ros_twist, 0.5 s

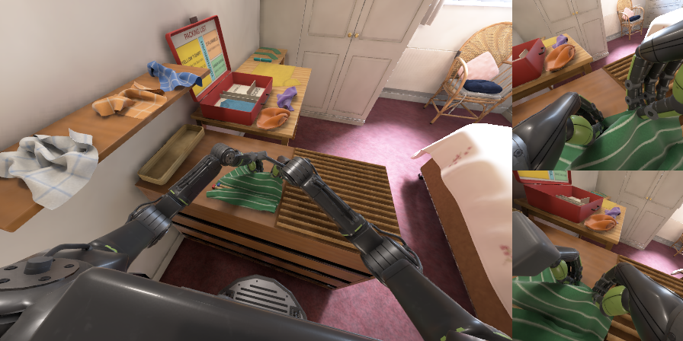R 520 40 780, 5 34 -94, 99 -11 1, 0, tips 15 46 122, 20 58 126, 4 55 125, -12 51 122, -27 53 109. L 562 103 729, -7 -37 -93, -98 21 -1, 0, tips 15 -47 122, 23 -55 125, 4 -51 124, -13 -49 122, -28 -51 109. Base. Head 12 50. Camera 98 17 1309, 63 13 -77, 21 -98 0

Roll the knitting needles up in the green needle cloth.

right_twist: {linear: {x: 0.000, y: 0.000, z: 0.000}, angular: {x: 0.00, y: 0.00, z: 0.00}}
right_gripper: {position: 0.000}
right_thumb: {thumb_x: 0.000, thumb_y: 0.000, thumb_z: 0.000}
right_index: {index_x: 0.000, index_y: 0.000, index_z: 0.000}
right_middle: {middle_x: 0.000, middle_y: 0.000, middle_z: 0.000}
right_ring: {ring_x: 0.000, ring_y: 0.000, ring_z: 0.000}
right_little: {little_x: 0.000, little_y: 0.000, little_z: 0.000}
left_twist: {linear: {x: 0.001, y: 0.006, z: 0.021}, angular: {x: 0.00, y: 0.00, z: 0.00}}
left_gripper: {position: 0.000}
left_thumb: {thumb_x: 0.000, thumb_y: 0.000, thumb_z: 0.000}
left_index: {index_x: 0.000, index_y: 0.000, index_z: 0.000}
left_middle: {middle_x: 0.000, middle_y: 0.000, middle_z: 0.000}
left_ring: {ring_x: 0.000, ring_y: 0.000, ring_z: 0.000}
left_little: {little_x: 0.000, little_y: 0.003, little_z: 0.000}
cmd_vel: {linear: {x: 0.000, y: 0.000}, angular: {z: 0.000}}
head: {pan: 0.00, tilt: 0.00}
